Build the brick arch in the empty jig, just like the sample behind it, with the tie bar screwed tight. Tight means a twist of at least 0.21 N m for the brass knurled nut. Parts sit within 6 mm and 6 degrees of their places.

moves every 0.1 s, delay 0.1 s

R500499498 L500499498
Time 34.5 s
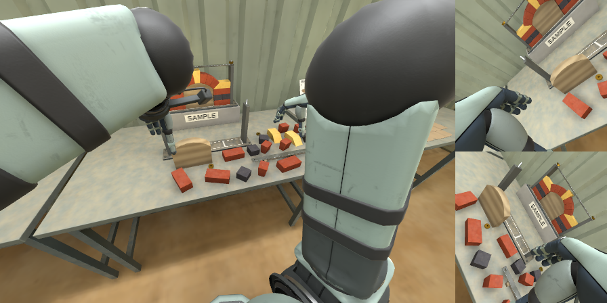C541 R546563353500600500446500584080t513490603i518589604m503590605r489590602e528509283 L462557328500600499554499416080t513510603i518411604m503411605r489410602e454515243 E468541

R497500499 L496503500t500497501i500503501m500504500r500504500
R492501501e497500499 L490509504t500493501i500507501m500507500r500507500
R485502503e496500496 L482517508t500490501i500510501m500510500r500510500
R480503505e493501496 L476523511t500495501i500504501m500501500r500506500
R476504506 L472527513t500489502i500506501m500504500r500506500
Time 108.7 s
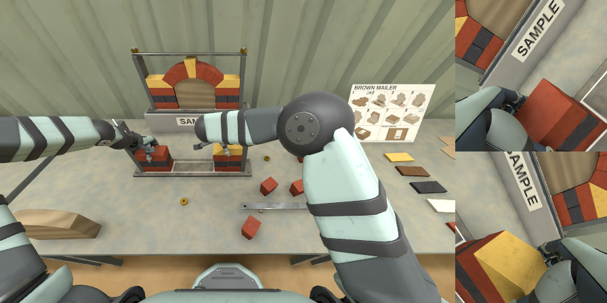C548 R499614359528596500496501600074t513495604i518583605m504582605r489583603e529534292 L420625359497600499499499400074t513504605i518417606m503417606r490417602e405534279 E500548

Re508510510
Re510512512
Re509513512
R500494499 L501497498
R498484498 L501493498
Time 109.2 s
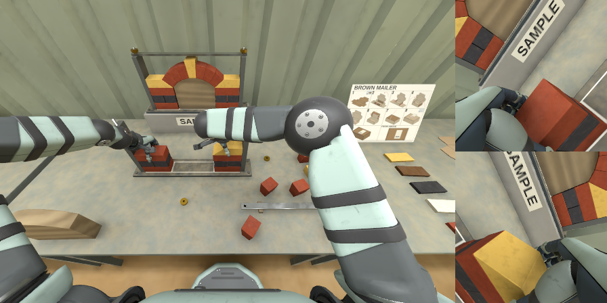C548 R499612359528596500496501600074t513495604i518583605m504582605r489583603e534538296 L420624359497600499499499400074t513504605i518417606m503417606r490417602e405533279 E500548

R496471498500501500500 L501488498
R496460498500505501500 L501483498
R499452500501509502500 L502481498
R504448502501513502500e481497490 L502479498
R514451502500516503500 L502479496
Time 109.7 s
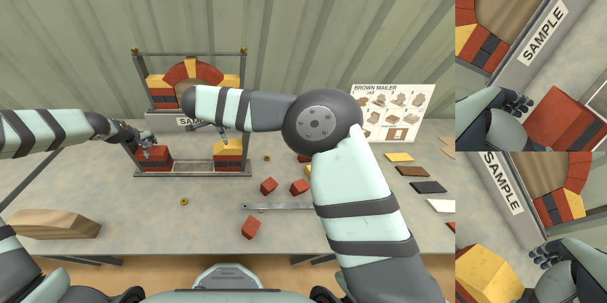C548 R498589360525597497513500599074t513495604i518583605m504582605r489583603e528533290 L420615359497600499499499400074t513504605i518417606m503417606r490417602e406529276 E500548

R528458500500516503500 L503479495
R541469497501516503500e511485492 L504479492
R551485493501516503500e525479492 L505479491
R555499490502516503500e532479492 L505480490
R556508489502516503500e532482491 L503480490500500499500
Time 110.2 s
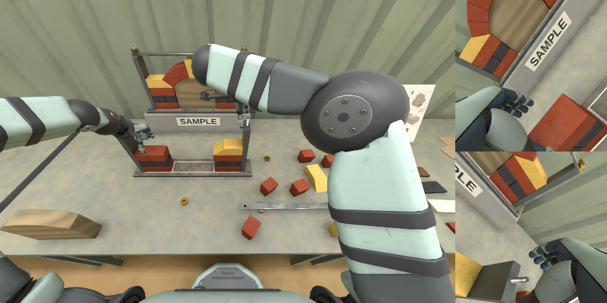C548 R520579358518598493540500592074t513495604i518583605m504582605r489583603e537523285 L421605355497600499499499400074t513504605i518417606m503417606r490417602e407524269 E500548

R553514488501516503500e527486491 L502480490
R550518488502516503500e523489492 L500481491
R550521488502516502500e523494496 L500481491
R550523488502516502500e527500502 L500480491
R549525489502516503500e529504506 L500479491
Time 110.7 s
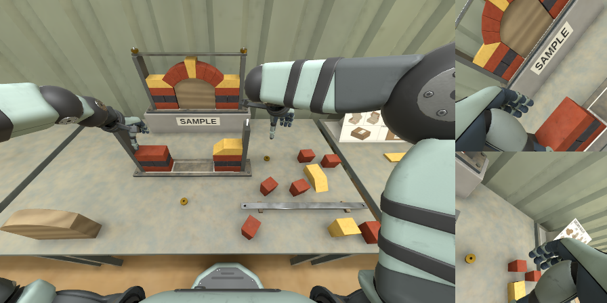C548 R550590352510599492568500573074t513495604i518583605m504582605r489583603e553518282 L421593350498600499499499400074t513504605i518417606m503417606r490417602e406520262 E500548

R549527490502516502500e528508508 L500479492
R547529491503516502500 L499480492
R545531491503516502500 L498480491
R543533492502516501500 L498479491500500499500
R542535493503516501500 L499479491e495501492
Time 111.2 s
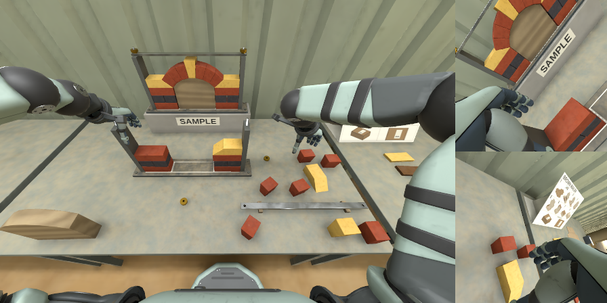C548 R575608349503600494588500548074t513495604i518583605m504582605r489583603e568524286 L420582346499600499499499400074t513504605i518417606m503417606r490417602e406517254 E500548

R540536495503516501500 L499481492e488507495
R539538496503516501500 L499481492e485510498
R536537497503515501500 L499481492e487509499
R531533497503514501500 L500483492e492507500
R525527497502511500500 L500486493e495505500
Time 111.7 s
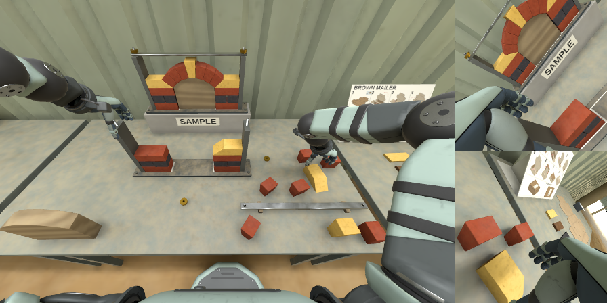C548 R594628347500600499598500521074t513495604i518583605m504582605r489583603e578536293 L419572342499600499499499400074t513504605i518417606m503417606r490417602e399521251 E500548

R517519498501506500500 L501490494e498502501
R510511498501502500500 L500494496500500500500e499501501
hold
R500500499
L500499499
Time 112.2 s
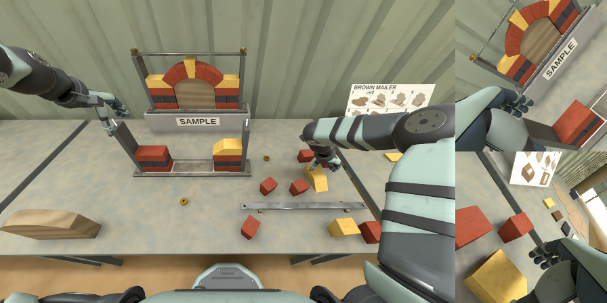C548 R598632347500600500598500518074t513495604i518583605m504582605r489583603e580540295 L419570341499600499499499400074t513504605i518417606m503417606r490417602e398522251 E500548

hold
hold
hold
R499499499
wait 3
R501505499500501500500t500503500i500497500m500497500r500498500
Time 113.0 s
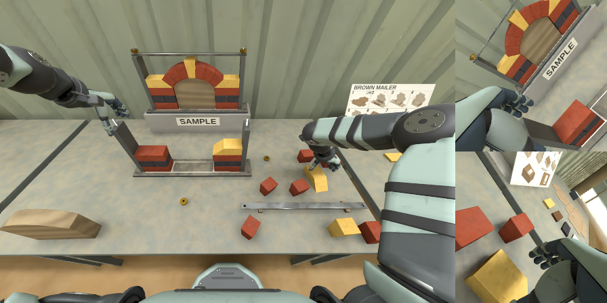C548 R597632348500600500598500518074t513495604i518583605m504582605r489583603e580540295 L419570341499600499499499400074t513504605i518417606m503417606r490417602e399522251 E500548

R501511499t500507501i500496501m500498500r500497500
R501520499t500501500i500499500m500499500r500500499
R501526499501501500500t500502500i500499500m500499500r500499500
R501523498t500510501i500494501m500497500
R500516498t500499500i500500499m500499500
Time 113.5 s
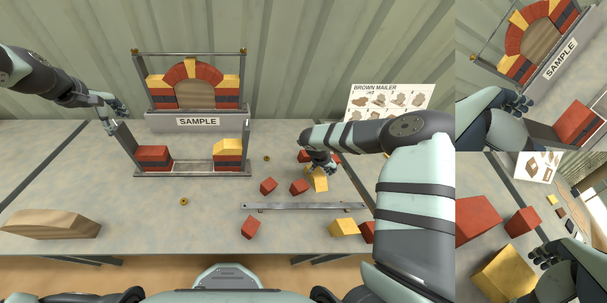C548 R598642348500600500599500516068t513499605i518580606m504580605r489581602e580547298 L419570341499600499499499400074t513504605i518417606m503417606r490417602e399522251 E500548

R500510498t500501500i500498500m500496500r500495500
R500506499500500500500t500501499i500497499m500494500r500492500
Rt500507499i500492500m500490500r500490500
Rt500509500i500491500m500495500r500496500
Rt500503500i500495500m499500500
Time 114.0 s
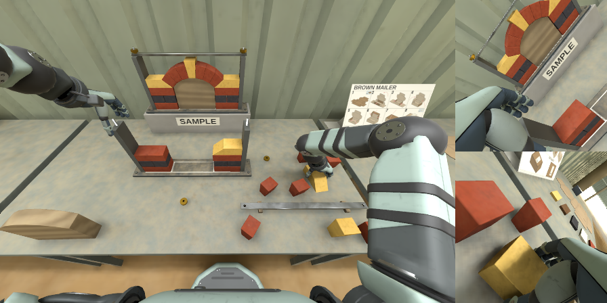C548 R598646347500600500599500516055t513505605i518573605m504573606r489573602e579549300 L419570341499600499499499400074t513504605i518417606m503417606r490417602e398522251 E500548

Rt500511500i500495500m500497499r500499500
Rt501525497i499487499m500492499r501497500
Rt502537492i499480498m500488498r501495500
R500498499m500489498
R500492498t503536491i500479497m500487498r500495499
R500484496500499500500
R497475489500496500500r500495499
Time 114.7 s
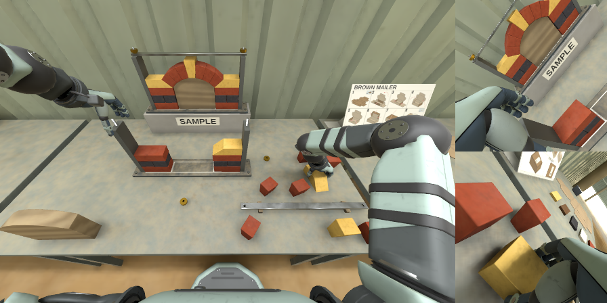C548 R597643347500600500599500517052t514508605i518572606m503572605r489572602e580547298 L419570341499600499499499400074t513504605i518417606m503417606r490417602e398522251 E500548

R493469479500491500500t501533492m500488498r500495500
R489467469500487500500t500530494i500482498m500489498
R487467463500485500500t499526495i500484498m500491498r500496500
R487468464500485500500t499523497i500486499m501492499
R488471467500485500500t499521497i500487499e515478466
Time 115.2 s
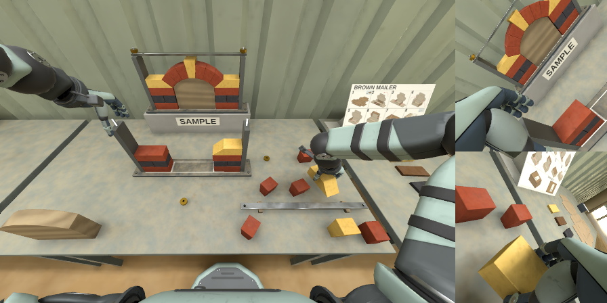C548 R591625329500600501590499543052t513506605i518571606m504572605r489572602e587530282 L419570341499600499499499400074t513504605i518417606m503417606r490417602e398522251 E500548

R490477473500489500500t499520497i500489499m501493499r500497500e512485473
R492482479499493500500m500493499e506489480
R495490489t500526496i499486499m500492499
R498496496t501531494i499483498m500490498r501496500
hold
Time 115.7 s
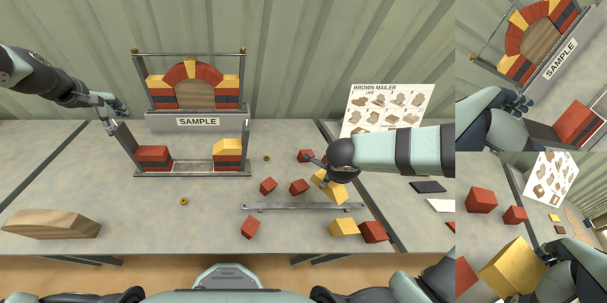C548 R589619322501600500586499551052t513506604i517571605m504572605r489572602e591524273 L419570341499600499499499400074t513504605i518417606m503417606r490417602e398522252 E500548

Rt501531494
hold
Rt501530495i500484498r500496500 B499504502
Rt501528495i500485498m500491499 B498512505
Rt500526496m500492499 B497521509
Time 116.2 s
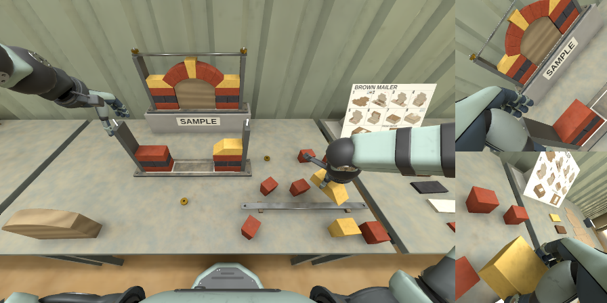C548 R588620322500600500586500551052t513506605i518571605m504572605r489572602e590524272 L419570341498600499499499400074t513504605i518417606m503417606r490417602e398522252 E500548

Rt500525496i500487499r500497500 B496529513
Rt500524497 B495536517
Rt500523497i500488499 B493543520
Rm500493499 B492549522
B492553524
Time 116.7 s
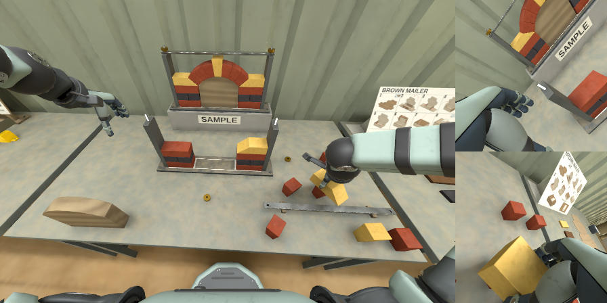C548 R588620322501600500586500551052t513506605i518571605m504572605r489572603e590524272 L419570341499600499499499400074t513504605i518417606m503417606r490417602e398522251 E500548

Rt501527496i500486499m500492499 B491557527
Rt501529495i499484498m500491499 B490560528
Rt501530494r500496499 B490562528
Rm501490498 B490563529
B489562529
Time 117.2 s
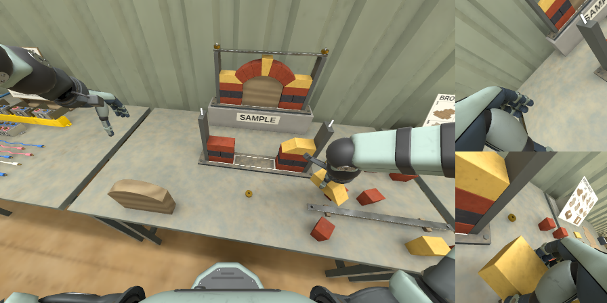C548 R589619322501600500586499551052t513507605i517571605m503572605r489572602e591524272 L419570341499600499499499400074t513504605i518417606m503417606r490417602e398522251 E500548

Rt501528495i500484498r500496500 B490560527
Rt500527496i500485499m500491499 B491558526
Rt500525496i500486499m500492499 B491553525
Rt500524497i500487499 B492548522
Rt500523497r500497500 B494542519
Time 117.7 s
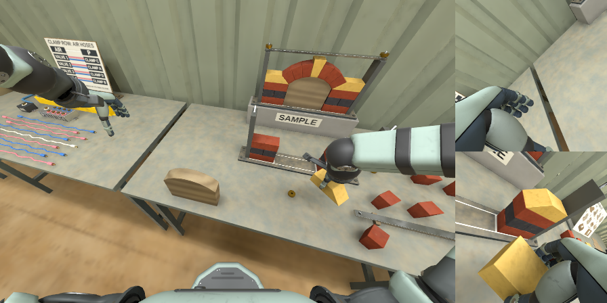C548 R589619322501600500586499551052t513506605i517571605m504572605r489572602e592524273 L420570341500600499499499400074t513504605i518417606m503417606r490417602e399522251 E500548

Ri500488499m500493499 B495536517
B495529514
Rt501529495i500484498m500491498r500496500 B496521509
Rt501531494i500483498m500490498 B498513506
Rt501532494
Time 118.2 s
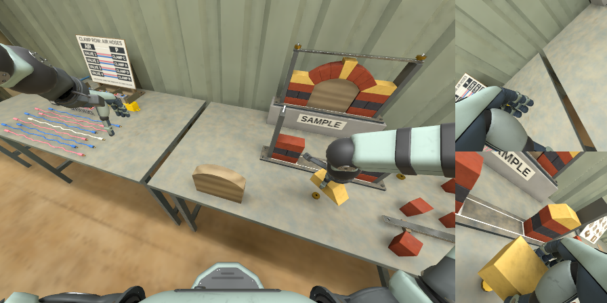C548 R589619322501600500586499551052t513506605i518571605m503571605r489572602e592524273 L420570341500600499499499400074t513504605i518417606m503417606r490417602e400522252 E500548

Rt501531494
hold
hold
Rt501530495
hold
